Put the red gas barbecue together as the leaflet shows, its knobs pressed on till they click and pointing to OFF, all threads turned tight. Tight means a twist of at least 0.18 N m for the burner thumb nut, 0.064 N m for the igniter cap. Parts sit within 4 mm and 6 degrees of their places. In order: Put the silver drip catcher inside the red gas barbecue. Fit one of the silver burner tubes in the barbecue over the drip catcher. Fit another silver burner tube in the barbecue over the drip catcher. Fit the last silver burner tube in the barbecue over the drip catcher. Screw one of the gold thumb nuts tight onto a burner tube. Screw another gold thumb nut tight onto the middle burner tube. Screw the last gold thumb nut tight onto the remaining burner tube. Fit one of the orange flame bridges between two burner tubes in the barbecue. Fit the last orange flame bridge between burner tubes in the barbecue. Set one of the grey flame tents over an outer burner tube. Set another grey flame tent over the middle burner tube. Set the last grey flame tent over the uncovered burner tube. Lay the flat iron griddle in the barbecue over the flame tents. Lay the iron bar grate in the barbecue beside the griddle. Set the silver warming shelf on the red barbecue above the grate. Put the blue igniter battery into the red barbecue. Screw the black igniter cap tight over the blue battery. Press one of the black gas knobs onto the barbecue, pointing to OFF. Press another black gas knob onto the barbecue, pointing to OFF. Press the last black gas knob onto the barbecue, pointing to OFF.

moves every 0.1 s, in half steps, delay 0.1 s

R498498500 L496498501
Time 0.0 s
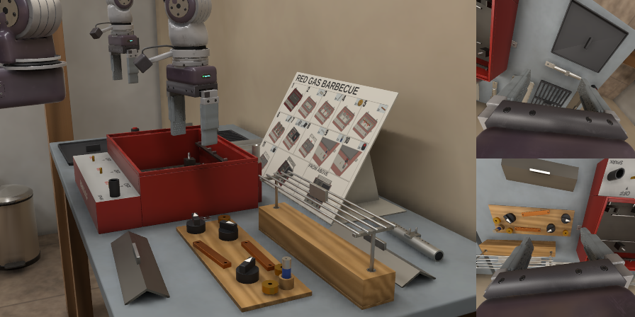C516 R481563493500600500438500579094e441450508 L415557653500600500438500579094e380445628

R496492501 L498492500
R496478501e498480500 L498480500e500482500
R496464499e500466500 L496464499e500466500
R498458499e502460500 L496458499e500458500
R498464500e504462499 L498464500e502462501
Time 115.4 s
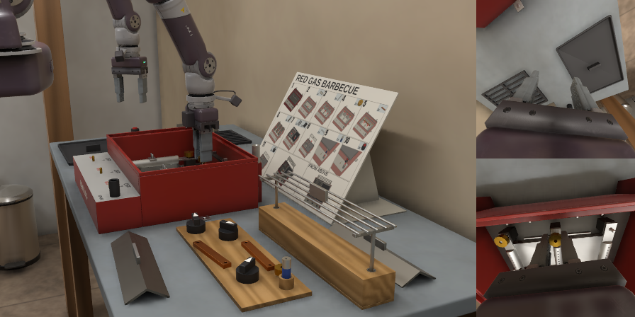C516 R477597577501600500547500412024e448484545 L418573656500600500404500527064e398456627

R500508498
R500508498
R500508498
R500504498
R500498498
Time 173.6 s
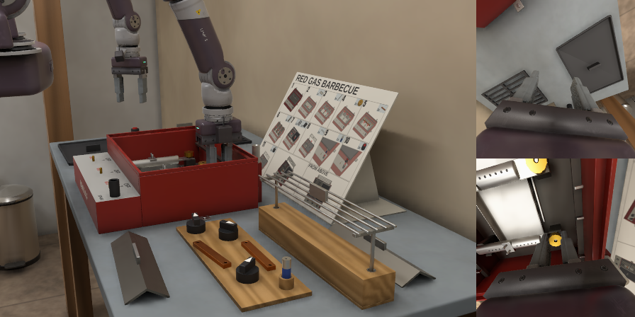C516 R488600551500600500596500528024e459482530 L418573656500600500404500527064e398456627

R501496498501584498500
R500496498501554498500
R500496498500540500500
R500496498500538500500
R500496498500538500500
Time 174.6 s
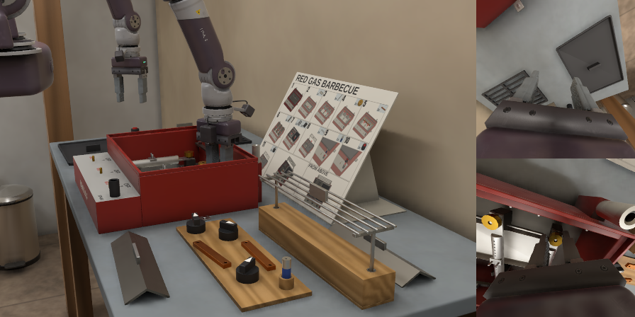C516 R489599551501600500579500439034e459482530 L418573656500600500404500527064e398456627

R497494497500388500500
R498496499500386500500
R500498498500386500500
R500500498499384502500
R497500497499384502500
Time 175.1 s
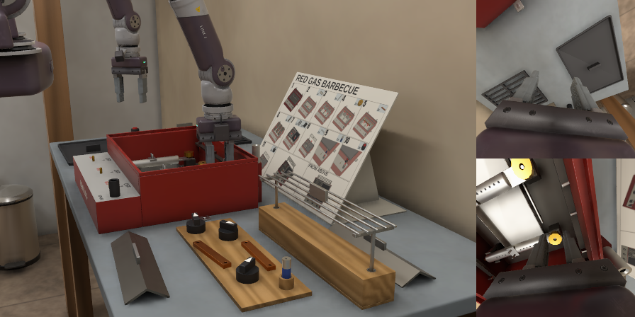C516 R489598551501600500595499533032e458481530 L418573656500600500404500527064e398456627

R497498497500386500500
R500498498500386500500
R500498498500384500500
R498498499500384500500
R500498498500386500500
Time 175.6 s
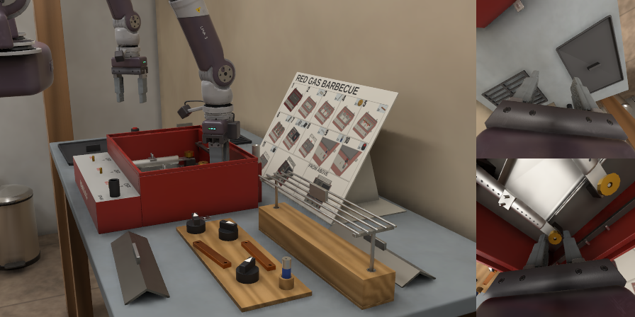C516 R489599551501600500514500599032e459481530 L418573656500600500404500527064e398456627

R500498498498386500500
R499500496498384500500
R498500499500384502500
R498498499500386502500
R500498498500386500500
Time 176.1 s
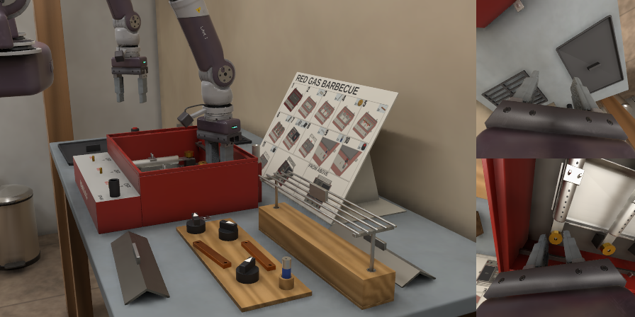C516 R488599551500600500418500558032e459482530 L418573656500600500404500527064e398456627

R500498498500384500500
R500498498500384500500
R500498498500386500500
R499498496500386500500
R499498496500384500500
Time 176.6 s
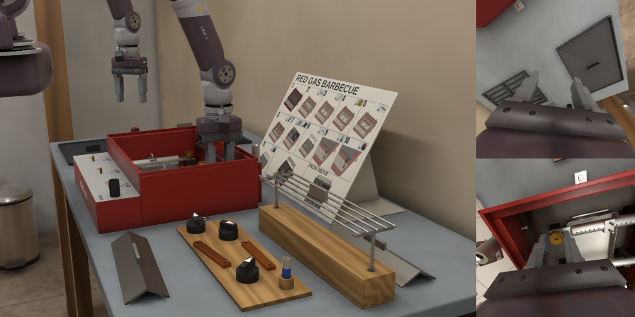C516 R489599551500600500411500454032e459481530 L418573656500600500404500527064e398456627

R500500498500384500500
R498502499500386500500
R498504499500386500500
R500504498500394500500
R500502498500434500500
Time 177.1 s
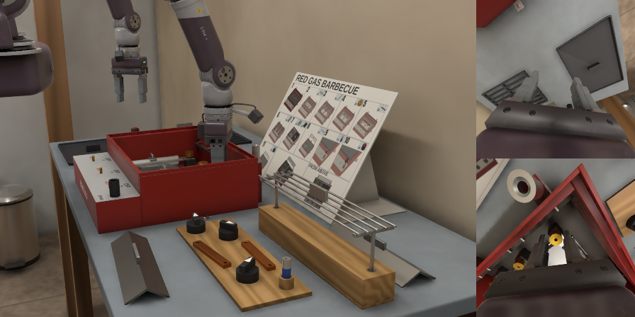C516 R488599551500600500500500400032e459482531 L418573656500600500404500527064e398456627

R500498498500476500500
R500498498
hold
R497498497502510500489
R498498499502550500500
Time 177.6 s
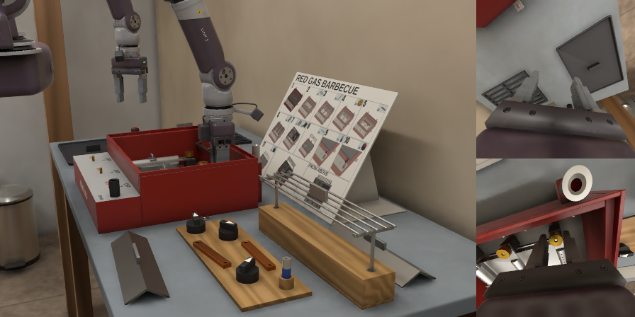C516 R489600551500600499530499405032e459483531 L418573656500600500404500527064e398456627

R498498499500592500500
R498498499500610500500
R498498499500614500500
R498498500500616500500
R498498500500612500500
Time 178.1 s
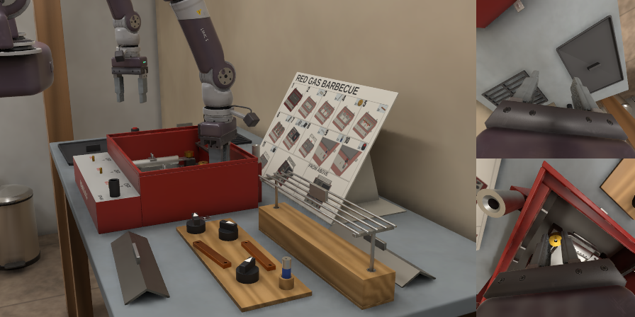C516 R489600551500600500453500412024e459482530 L418573656500600500404500527064e398456627

R498498500500582500500
R500498500500554500500
R500498500500542500500
R500498500500538498500
R500498500501536498500
